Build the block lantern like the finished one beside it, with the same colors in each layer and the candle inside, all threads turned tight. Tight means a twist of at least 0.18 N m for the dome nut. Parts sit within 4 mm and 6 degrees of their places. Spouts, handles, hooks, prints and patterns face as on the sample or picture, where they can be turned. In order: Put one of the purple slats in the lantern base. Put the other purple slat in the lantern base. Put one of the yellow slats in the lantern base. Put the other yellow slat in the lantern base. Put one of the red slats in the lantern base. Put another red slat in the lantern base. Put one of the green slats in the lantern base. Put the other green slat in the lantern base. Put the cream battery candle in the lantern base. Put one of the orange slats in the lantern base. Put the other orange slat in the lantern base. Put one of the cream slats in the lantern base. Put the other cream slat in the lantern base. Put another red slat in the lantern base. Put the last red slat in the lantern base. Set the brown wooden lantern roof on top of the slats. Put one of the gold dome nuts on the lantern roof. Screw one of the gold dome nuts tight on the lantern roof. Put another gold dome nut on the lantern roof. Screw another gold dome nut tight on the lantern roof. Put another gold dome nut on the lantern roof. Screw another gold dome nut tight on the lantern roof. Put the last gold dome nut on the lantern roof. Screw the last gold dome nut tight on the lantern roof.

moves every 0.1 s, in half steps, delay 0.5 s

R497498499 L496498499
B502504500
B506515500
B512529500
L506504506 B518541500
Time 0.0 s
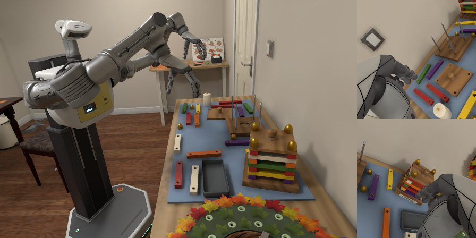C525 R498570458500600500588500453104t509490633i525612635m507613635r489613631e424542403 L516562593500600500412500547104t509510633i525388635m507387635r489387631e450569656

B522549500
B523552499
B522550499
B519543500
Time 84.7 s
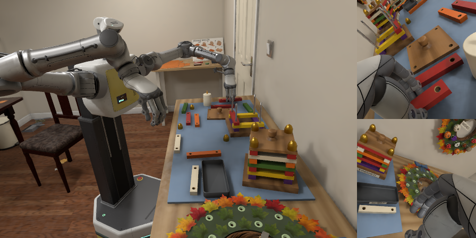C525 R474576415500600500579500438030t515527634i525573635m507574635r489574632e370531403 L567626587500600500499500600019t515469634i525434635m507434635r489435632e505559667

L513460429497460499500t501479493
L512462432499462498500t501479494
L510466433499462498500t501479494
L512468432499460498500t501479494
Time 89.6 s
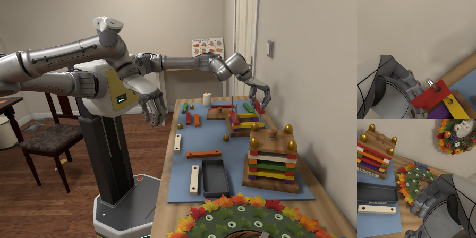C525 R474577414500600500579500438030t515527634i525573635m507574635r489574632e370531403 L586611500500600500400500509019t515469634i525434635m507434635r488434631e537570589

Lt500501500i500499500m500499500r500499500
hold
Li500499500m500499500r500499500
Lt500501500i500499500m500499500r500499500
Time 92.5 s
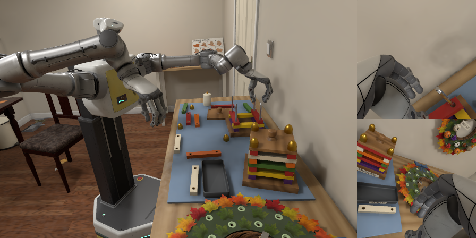C525 R474577414500600500579500438030t515527634i525573635m507574635r489574632e370531403 L586598501501600500400501509033t515473634i525425636m506425635r488424631e537566589

L509528601500494500500e483512583
L510536598500494500500e479512582
Re506500500 L508548593501494502500
L507558585501494502500
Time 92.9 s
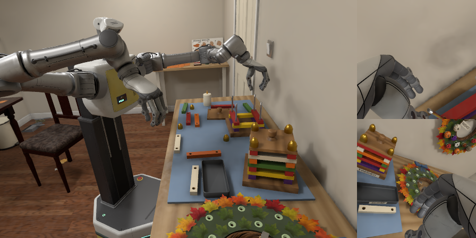C525 R474576414500600500579500438030t515527634i525573635m507574635r489574632e370531403 L588592523500600500400500505033t515473634i525425636m506425635r488424631e536562609

L507568572500494500500
L505582560500494500500
L503580544
L501574527500498500500
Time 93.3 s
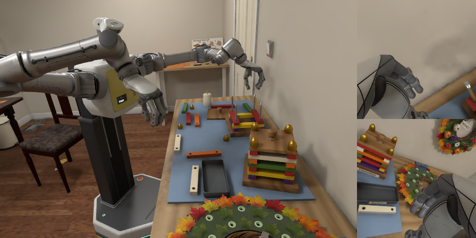C525 R474577414500600500579500438030t515527634i525573635m507574635r489574632e370532403 L590599542501600500400501502033t515473634i525425636m506425635r488424631e533563623

L498556513500498500500
L498538505
L499518503
hold
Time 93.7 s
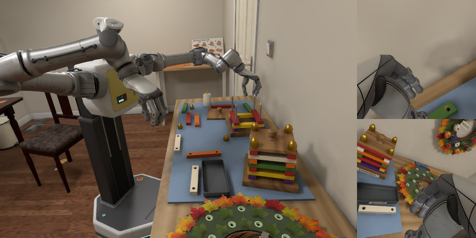C525 R474577415500600500579500438030t515527634i525573635m507574635r489574632e370531403 L591614556500600500400500498033t515473634i525425636m506425635r488424631e528568637

hold
hold
hold
hold
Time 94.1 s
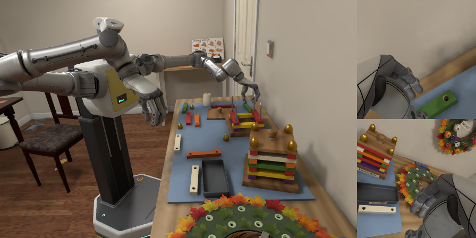C525 R474577414500600500579500438030t515527634i525573635m507574635r489574632e370531403 L592626559500600500400500497033t515473634i525425636m506425635r488424631e526575639

L497498499
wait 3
L496510501
L494522502500502500500
L496528501
L498528501t500498500i500503500m500502500r500502500
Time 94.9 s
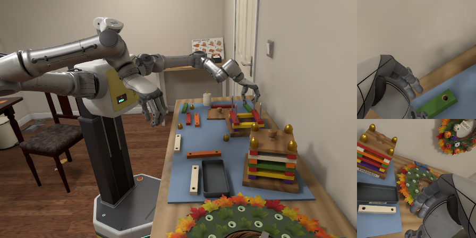C525 R474577414500600500579500438030t515527634i525573635m507574635r489574632e370531403 L592626558500600500400500497033t515473634i525425636m506425635r488424631e526575639

L498526501t501494500i500506500m500505500r500505500
L496522501i500506500m500505500r500505500
L498512501t501495500i500506500m500505500r500505500
Lt500499500m500505500r500505500
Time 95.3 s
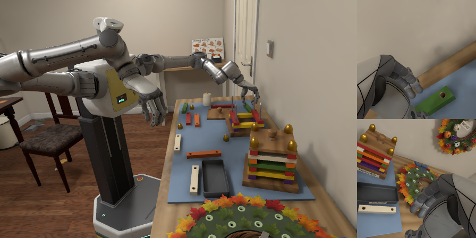C525 R474577414500600500579500438030t515527634i525573635m507574635r489574632e370531403 L591630559500600500400500498033t515473634i525425636m506425635r488424631e526577639

Lt500497499i499503499m500501499r500506500
Lt501488497i499506498m500502499r500505500
Lt502479493i498510496m500503498r500503499
Lt502477492i499511496m500505498r500504499
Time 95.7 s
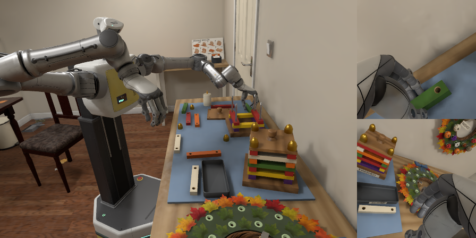C525 R474577414500600500579500438030t515527634i525573635m507574635r489574632e370531403 L591635558500600500400500498023t515469634i525430636m506430635r488429631e526579639

L499496503t502478493i499512496
L498484501t502479493r500504498
L498466501t502479493m500505498r500505498
L497442499500510500500t502479493e500466506
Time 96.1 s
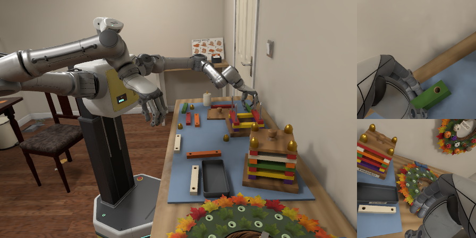C525 R474577414500600500579500438030t515527634i525573635m507574635r489574632e370531403 L591635558500600500400500498021t515468634i525432635m506432635r488433632e526580639

L496422495500520500500t502479493r501504499e499456509
L493414488500530500500t502479493e500454506
L491416482500536500500t502479493e496460508
L489422476500538500500t502479493e501464502
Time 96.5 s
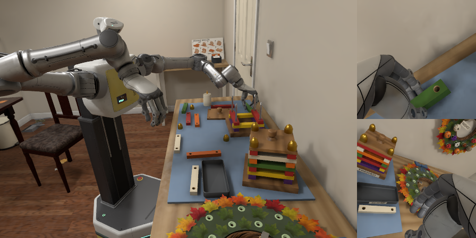C525 R474577414500600500579500438030t515527634i525573635m507574635r489574632e370531403 L591632558500600500400500498019t516467634i525432635m506432635r488433632e526578639

L489428470500538500500t502479493e503468497
L488438466500538500500t502479493e506474487
L486442462498536501500t502479493e507478485
L482448457498536501500t502479493
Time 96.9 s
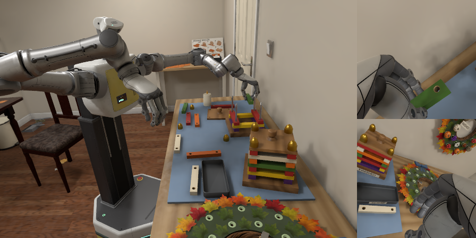C525 R474577415500600500579500438030t515527634i525573635m507574635r489574632e370531403 L590617556500600500401500515019t516467634i525432635m507432635r489433632e525571641

L481454454500538500500t502479493
L480462452500538500500t502479493
L482466449500538500500t502479493
L481470447499538498500t502479493
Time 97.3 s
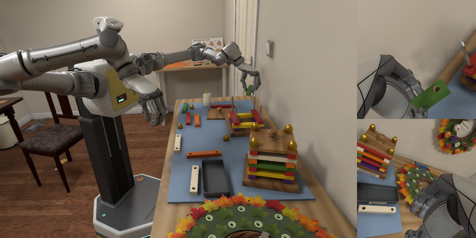C525 R474577414500600500579500438030t515527634i525573635m507574635r489574632e370531403 L588601549500600500411500545019t516467634i525432635m507432635r489433632e526562640

L478474446498538501500t502479493r500505498
L478478444498538501500t502479493
L479482442500538500500t502479493
L478484440500536500500t502479493r500504499
